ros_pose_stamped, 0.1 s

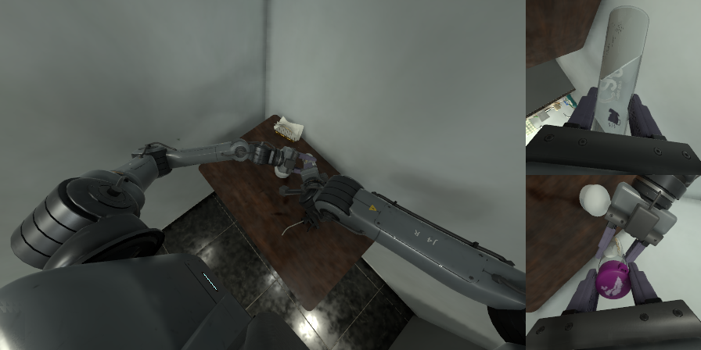R 487 80 1119, 60 33 -73, 27 78 57, 47. L 540 106 1055, 59 -77 -26, 68 29 67, 49. Base. Camera 200 39 1698, 26 25 -93, 70 -72 0
right_pose: {position: {x: 0.4867, y: 0.0795, z: 1.1189}, orientation: {x: 0.222, y: 0.904, z: 0.247, w: 0.270}}
right_gripper: {position: 0.0466}
left_pose: {position: {x: 0.5396, y: 0.1062, z: 1.0550}, orientation: {x: 0.593, y: 0.526, z: -0.045, w: 0.608}}
left_gripper: {position: 0.0487}
base: {forward: 0.0000, left: 0.0000, turn_left: 0.000}

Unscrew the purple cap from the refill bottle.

right_pose: {position: {x: 0.4860, y: 0.0802, z: 1.1209}, orientation: {x: 0.130, y: 0.921, z: 0.220, w: 0.293}}
right_gripper: {position: 0.0371}
left_pose: {position: {x: 0.5394, y: 0.1057, z: 1.0555}, orientation: {x: 0.617, y: 0.519, z: -0.052, w: 0.589}}
left_gripper: {position: 0.0392}
